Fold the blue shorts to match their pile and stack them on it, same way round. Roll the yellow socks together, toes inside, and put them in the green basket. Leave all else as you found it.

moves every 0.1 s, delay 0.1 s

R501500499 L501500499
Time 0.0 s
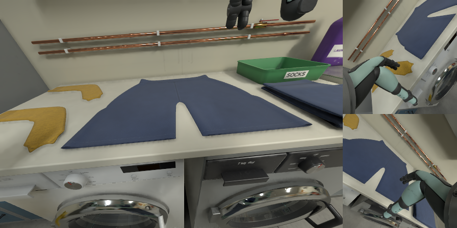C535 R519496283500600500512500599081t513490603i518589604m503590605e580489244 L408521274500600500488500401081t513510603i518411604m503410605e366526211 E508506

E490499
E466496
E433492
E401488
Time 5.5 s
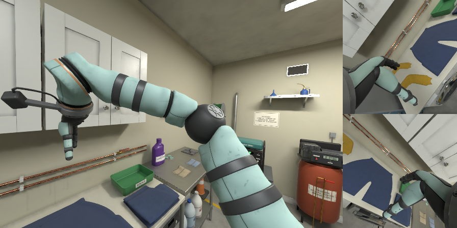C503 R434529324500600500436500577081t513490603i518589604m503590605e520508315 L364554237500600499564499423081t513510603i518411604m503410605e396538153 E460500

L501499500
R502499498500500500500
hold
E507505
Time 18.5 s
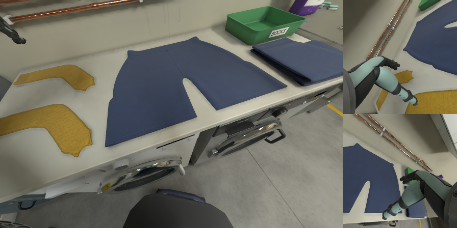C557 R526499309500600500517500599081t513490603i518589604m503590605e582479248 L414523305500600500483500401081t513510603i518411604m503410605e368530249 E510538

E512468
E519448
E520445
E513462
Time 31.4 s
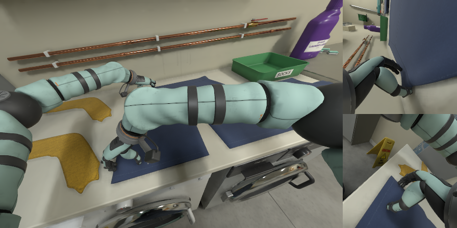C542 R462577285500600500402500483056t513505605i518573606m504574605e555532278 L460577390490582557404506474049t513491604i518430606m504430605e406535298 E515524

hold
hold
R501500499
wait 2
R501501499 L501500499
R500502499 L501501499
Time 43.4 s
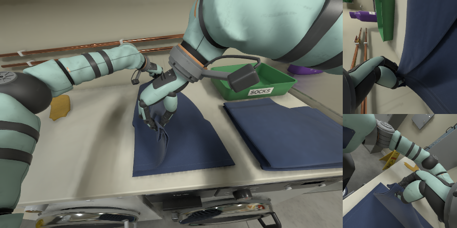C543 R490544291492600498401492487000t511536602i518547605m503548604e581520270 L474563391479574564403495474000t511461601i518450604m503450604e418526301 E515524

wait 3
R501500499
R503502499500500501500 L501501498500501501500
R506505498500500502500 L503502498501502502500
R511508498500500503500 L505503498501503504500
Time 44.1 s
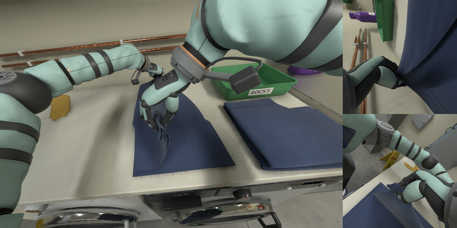C543 R492545291491600498401491487000t511536602i518547605m503548604e583522269 L475563391479573565403493476000t511461601i518450604m503450604e418526301 E515524

R514511498500500504500 L505504498501504505500
R515513498501499504500 L506504497501504506500
R515514498500499504500 L506505497501505506500
R515514498500500505500 L506506497501505506500
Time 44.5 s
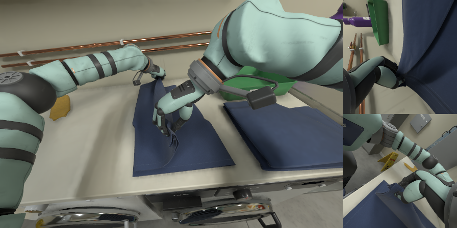C543 R498551290484599498402484486000t511536602i518547605m503548605e591529268 L477565391477571567403485482000t511461601i518450604m503450604e420527302 E515524

R515515499500500505500 L505506498501505507500
R515516499500499505500 L505505498501504507500
R514516498500499505500 L504506498501503507500
R513516498500500505500 L504506498500502508500
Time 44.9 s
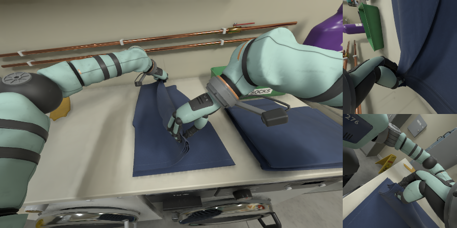C543 R505558290475597498404475485000t511537602i518547605m503549605e599538264 L479569390473567570404474489000t511461601i518450604m503450604e422527303 E515524

R512516498500500505500 L504506498499501509500
R512517498500499505500 L505507498499501508500
R512518499500500505500 L504507498500501508500
R511518499500500505500e512518490 L503507498500501508500
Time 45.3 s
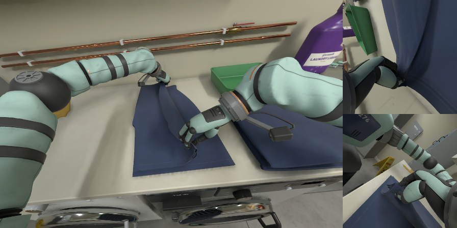C543 R510566290468595498407468485000t511537602i518547605m503549605e605547260 L481571390466563570408461490000t511461601i518450604m503450604e427527304 E515524

R510518498499500505500e511517490 L503507498500500508500
R508517498499500505500 L503507498500500508500
R508515499500500504500 L502506498499501507500
R506512499500500503500 L501504498499501505500
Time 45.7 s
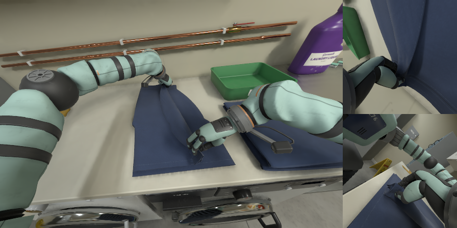C543 R513572290462592497409462486000t511537602i518547605m503549605e609554256 L482574390460560569413452491000t511461601i518450604m503450604e432528305 E515524

R503509498500500502500 L500503498500501504500
hold
R500501499
hold
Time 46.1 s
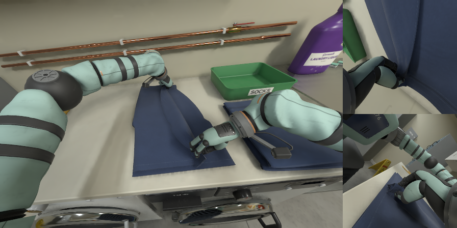C543 R514575289460592497409460486000t511537602i518547605m503549605e610557255 L482575390459559570414449492000t511461601i518450604m503450604e433528305 E515524

hold
hold
R500500499
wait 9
R500500499
Rt505524487i499481491m501490495 L500499499t506475485i499521490m501510496
R501500499500500501500t503509497i499492497m501496498 L501499499t504482491i499517493m501508497
Rt502494502i500502500m501501500 L501499499t502499499i500506498m501502499
R501499499t502489502i501506500m501505500 Lt501511503i500498501m501498501
Rt503490502i501504500m501503500 L500499499t501512503
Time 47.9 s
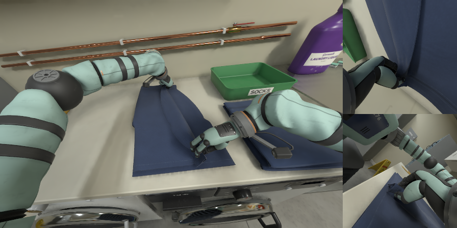C543 R514574289459591497410459486005t512532603i517549605m503550605e610557255 L482575390459559570414449492002t512465602i518450605m503449605e433528305 E515524

Rt502487501i501508500m501507500 L500498499t501515503i499494501m500495501
Rt500495501i500503501m500503501 Lt501509501i500497500m500498500
R501499499t500494500i500506500m500506500 L501499499t500507500i500495500m500495500
Rt499498500i500502500m500503500 Lt500500499i500499500m500499500
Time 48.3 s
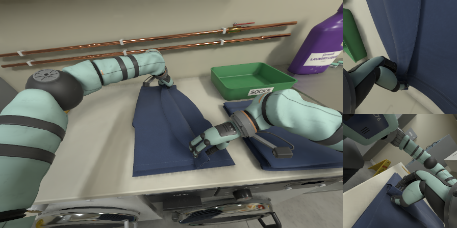C543 R514574289459591497410459486021t513522605i518556605m504556605e610557254 L483574390459559570414449492020t513478605i518446605m503446605e434528305 E515524

Rt500496500i500505500m500505500 L500499499t500503500i500495500m500495500
R500500500t500498500i500502500m500502500 L500499499t500501500i500498500m500498500
R501500500t500495500i500506500m500505500 L501499499t500505500i500495500m500494500
R501499499t500498500i500502500m500502500 L501499499t500502500i500499500m500498500
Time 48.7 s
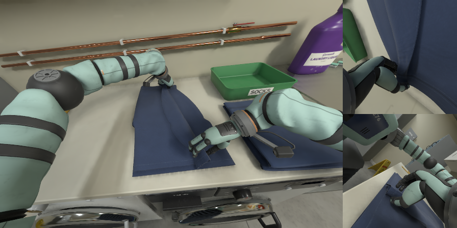C543 R515574290459591497410459486028t513519605i518560605m504560605e610557254 L483574390459559570414449492025t513480605i518442606m503442605e434528305 E515524

Rt500494500i500506500m500506500 Lt500506500i500495500m500494500
Rt500498500i500502500m500502500 L500498498t500502500i500498500m500499500
R500500499t500493500i500506500m500506500 Lt500506500i500494500m500494500
R501500499t500498500i500501500m500501500 L500499499t500501500i500498500m500499500
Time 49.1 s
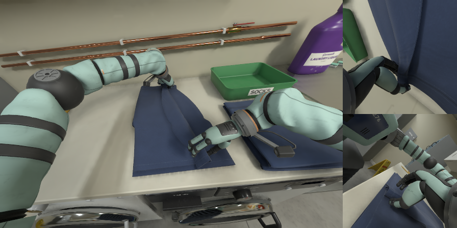C543 R515574290459591497410459486039t513514605i518565605m504566605e610557254 L483573390459559570414449492036t512485605i518437606m503436605e434527305 E515524

Rt500493500i500506500m500506500 L501499499500499500500t500506500i500494500m500494500
R501499499
hold
hold
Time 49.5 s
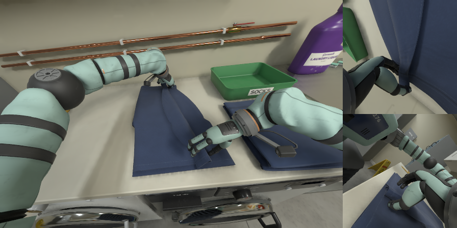C543 R515573290459591497410459486049t513508605i518570605m504570605e611557254 L483573390458559569414449492045t512489605i518432606m503432605e435527305 E515524

hold
hold
R499498500500499499500t500499500i500501500m500501500
R499495500500499498500t500498500i500503500m500503500
R499492500501500497500
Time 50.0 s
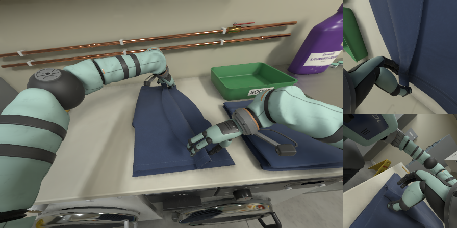C543 R515573290461592497409461485051t512507605i518571605m504571605e610555255 L483573390458559569414449492045t512489605i518432606m503432605e435527305 E515524

R499489501501500496500t500498500
R498489502501499495500t500497500i499503500m500503500
R498489504501499494500
R498490506500500493500t500495500i500504500m500504500
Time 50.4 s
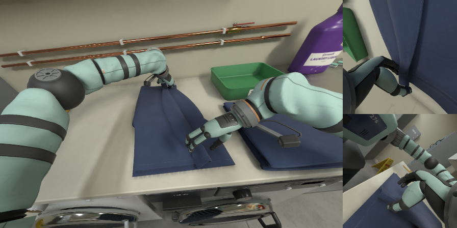C543 R515567292469595498406469484058t512504605i517575605m504575605e608549258 L483573390458559569414449492045t512489605i518432606m503432605e435527305 E515524

R497492507500500494500t500497500i500502500
R496495508501499494500t500495500i500504500m500504500
R495498509501499493500t500497500
R492499513501499492500t500495500i500505500m500505500
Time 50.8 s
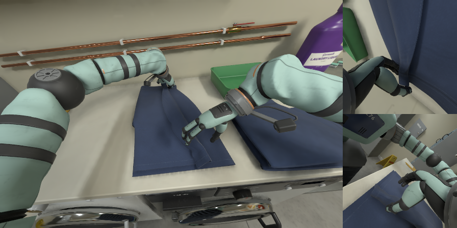C543 R514565295477597498404477482066t512500605i518578605m503578605e603544262 L483573390458559569414449492045t512489605i518432606m503432605e435527305 E515524

R488500517501499491500t500497500i500503500m500503500
R484501521502499491500t500496500i500504500m500505500
R482501523502499492500m500503500
R482502524501499492500t500496500i500504500m500504500
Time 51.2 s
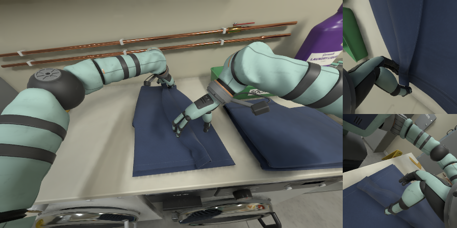C543 R508566305491600499402491480075t512495605i518583605m503583605e590539270 L483573390458559569414449492045t512489605i518432606m503432605e435527305 E515524

R483502525501500491500e463486515
R485502523502500491500t500496499i500504499m500504500
R487504519502499492500
R491512515501499494500t500497499i500502499m500503500 L500500499
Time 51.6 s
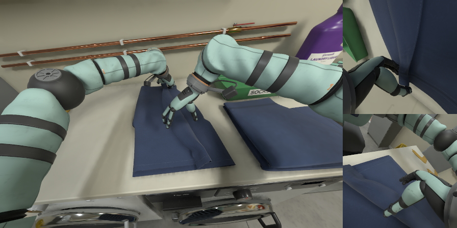C543 R502567315504600499402504479081t512492604i518586605m503587605e575534275 L483573390458559569414449492045t512489605i518432606m503432605e435527305 E515524

R495518511501500495500m500502500
R497519508501501497500i500503499m500502500
R498515504501500498500i500504499
R499508501
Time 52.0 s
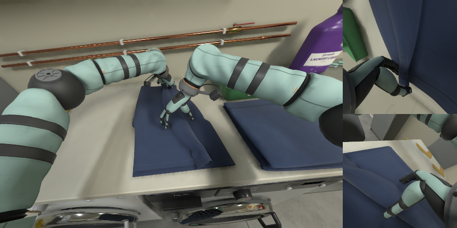C543 R500575320510600500403510479081t512490603i518587605m503589605e569537277 L483573390458559569414449492045t512489605i518432606m503432605e435527305 E515524

hold
hold
R502501499501501500500 L501500499500500499500
R504502499 L502500499
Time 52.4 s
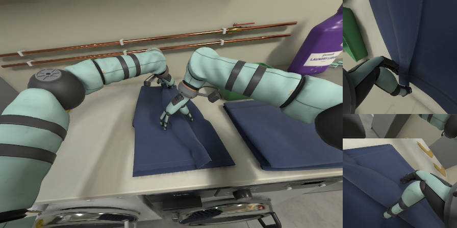C543 R500576320510599501403510479081t512490603i518589604m503589605e570537277 L484573390459559569414450492045t512489605i518432606m503432605e435528305 E515524

R506502500 L503499499500501499500
R507501500 L504499499501501498500
R510501500 L505500499500500497500
R513501500 L507500499499500496500
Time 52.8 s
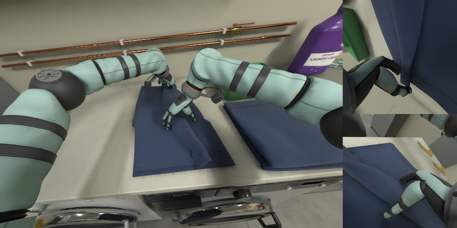C543 R504576320510599501403510480081t512490603i518589604m503590605e572538277 L486573390461561569412453492045t512489605i518432606m503432605e435528305 E515524

R514500501 L510499499499500495500
R515500501 L511499499500500495500
R516500500 L511500499499500494500
R517500501 L512500499499500494500t500501500i500499500m500499500e508501501
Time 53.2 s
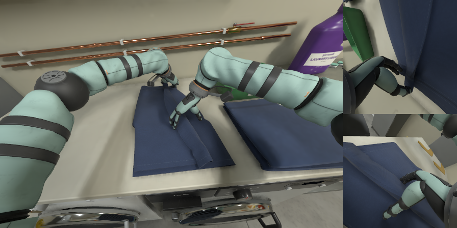C543 R510576321510599501403510480081t512490603i518589604m503590605e577539276 L490573390466565568409459493045t512489605i518432606m503432605e437529306 E515524

R517500501 L513500500499501495500
R517499501 L513499499499501495500
R516500501500500499500 L511499499500500495500
R516499501 L511500499500500495500t500501500i500499500m500499500
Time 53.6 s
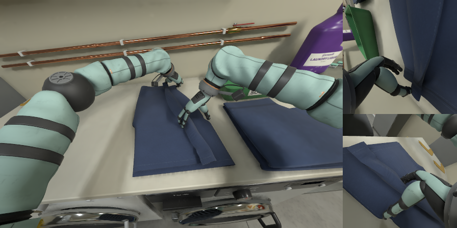C543 R518576322510599501403510480081t512490603i518589604m503590605e581539274 L496573390472568568406467494047t512490605i518431606m503431605e440530306 E515524

R516499501 L511500499500500496500
R516499501501500499500e507496497 L511499499500500496500t500501500i500499500
R516498501 L511498499500500496500
R516497501500501499500 L511498499500500496500t500502500i500499500m500499500
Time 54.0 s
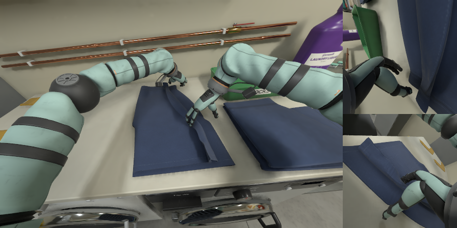C543 R525576323511599502403511480081t512490603i518589604m503590605e585538272 L501573391476570567404473494048t512491605i518430606m503430605e442532306 E515524

R515496502 L510498498500500497500
R514495502 L508498498500500498500t500502500i500498500m500498500
R513492502 L507495498
R511489501 L507492497t500502500i500498500m500498500
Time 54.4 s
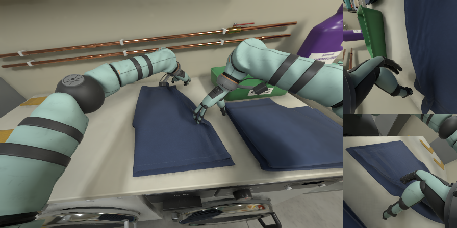C543 R532572324512599501403512481081t512490603i518589604m503590605e588537271 L506571390478571567403476494052t512493605i518429606m503428605e445532306 E515524

R509488501 L506490497
R508489501 L504490497
R506491500 L503493497i500499500m500499500
R504493500 L502495498
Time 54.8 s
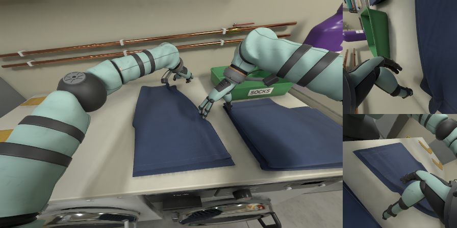C543 R535568325512599501403512481081t512490603i518589604m503590605e588534270 L508568390478571567403476494054t512494605i518428606m503427605e447530306 E515524

R502496500
L500499498
hold
hold
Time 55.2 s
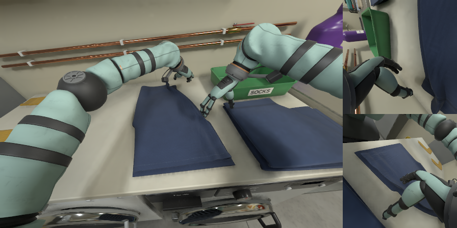C543 R536567325512599501403512481081t512490603i518589604m503590605e588534270 L508567390478571567403476494055t512494605i518427606m503427605e447530306 E515524

hold
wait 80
R499498499500502500500 L498498499500500499500
R499497499500504500500 L495496499500500498500
R499497500501506501500 L493494499499499497500
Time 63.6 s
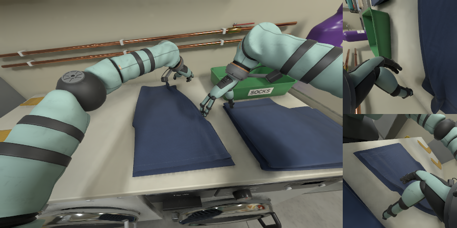C543 R535567325512599501402512483081t512490603i518589604m503590605e588533270 L507566390479571567403477494055t512494605i518427606m503427605e446530306 E515524

R498496500501508501500 L492493499499499497500
R498495501500509501500 L491492499499500497500
R497494501500511502500 L490491499499500496500
R496494501501513503500 L488491500499500495500
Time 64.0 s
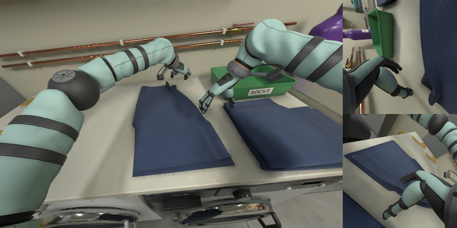C543 R534565326510600500401510498081t512490603i518589604m503590605e590532269 L503563390483573566402482494055t512494605i518427606m503427605e441529306 E515524

R496495502501514503500 L488492500499500494500
R496496502501514502500 L488494499499500494500
R496495501501514502500 L488496500499499495500
R496496501501514502500 L489497500499499495500
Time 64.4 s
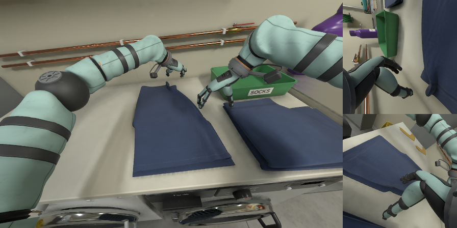C543 R532562327506600499402506520081t512490603i518589604m503590605e593531267 L498560390489576564401491493055t512494605i518427606m503427605e435529306 E515524

R496497502501514502500 L489499500499500494500
R495497501501514503500 L489502501499500494500
R495498501501514503500 L488503501499500495500e491504500
R495499501500514502500 L488504501499500495500e490504499
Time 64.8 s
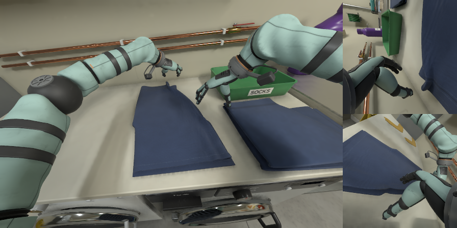C543 R530561329502600500409502541081t512490603i518589604m503590605e596529265 L493561391495578563400499493055t512494605i518427606m503427605e429531305 E515524

R495499501500514502500 L489505501499500494500
R495500502500514502500 L490506502499500494500
R494500501500514502500 L491506501499500494500
R494501501500514502500 L493506500499500494500
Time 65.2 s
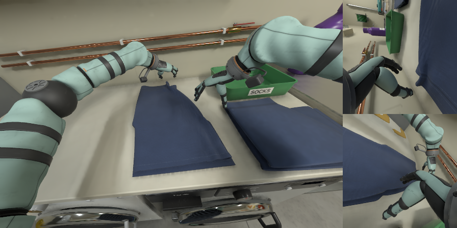C543 R528561329499600499420500560081t512490603i518589604m503590605e596526263 L489563392502579562401508493055t512494605i518427606m503427605e425534305 E515524

R494502501500514501500 L495507500499500495500
R493503501500514501500 L498509500500500497500
R493503501499514502500 L501510500500500498500
R493503500499514502500 L505512500
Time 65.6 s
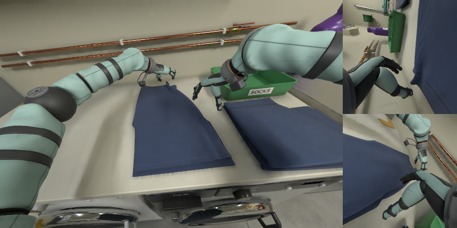C543 R524562331496600498437499578081t512490603i518589604m503590605e595523263 L489568393507579561401514493055t512494605i518427606m503427605e423538305 E515524

R493504501500514501500 L509513500
R492505501500514501500 L510512500
R492505501499514502500 L510511499
R492505500499513502500 L510510499
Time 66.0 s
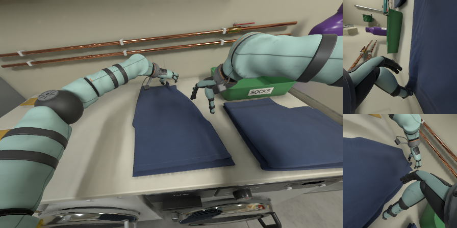C543 R521564331494600498453499588081t512490603i518589604m503590605e592520264 L492573393507579561401514493055t512494605i518427606m503427605e426541306 E515524

R493505500500512501500 L510507499
R494505500500510501500e491493502 L509505499
R495504500500508501500e492493501 L508504499
R496503499500507500500 L507503499
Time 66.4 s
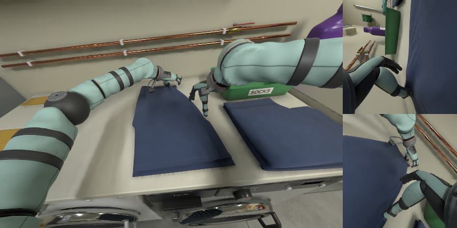C543 R518566332492600499468498595081t512490603i518589604m503590605e588516264 L496576393507579561401514493055t512494605i518427606m503427605e429542307 E515524

R497503499500505500500 L505502499t501500500
hold
L501500499
hold
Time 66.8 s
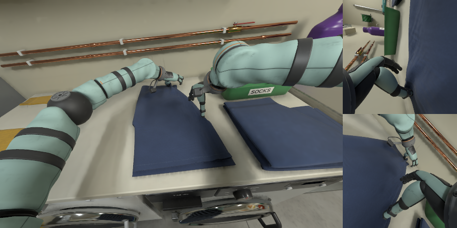C543 R518567332492600499472498596081t512490603i518589604m503590605e587515265 L498576393507579561401514493055t512495605i518427606m503427605e430542307 E515524

hold
hold
hold
hold
Lt501499500
hold
hold
hold
hold
hold
hold
hold
hold
hold
hold
hold
hold
hold
hold
hold
hold
hold
Lt500499500
hold
hold
hold
hold
hold
hold
hold
hold
hold
Lt501499500
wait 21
Lt500500499
Lt500500499
Lt500500499
Lt500500501
hold
hold
L500497499
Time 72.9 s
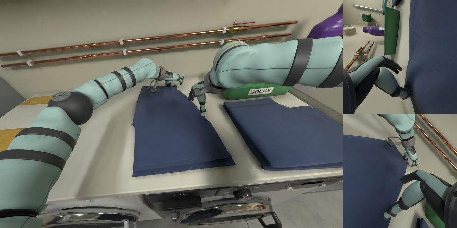C543 R518567332492600499472499596081t512490603i518589604m503590605e587515265 L498576393507579561401514493056t512495605i518427606m503427605e430542307 E515524

L500493499
L500491500500501500500
L499490500
L501492500
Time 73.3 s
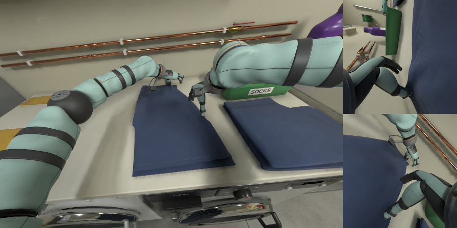C543 R518567332492600499472499596081t512490603i518589604m503590605e587515265 L498573394507579561401514494055t512495605i518427606m503427605e431541307 E515524

L502496499
L506499499
L510501499e511499501
L510502499e511500501
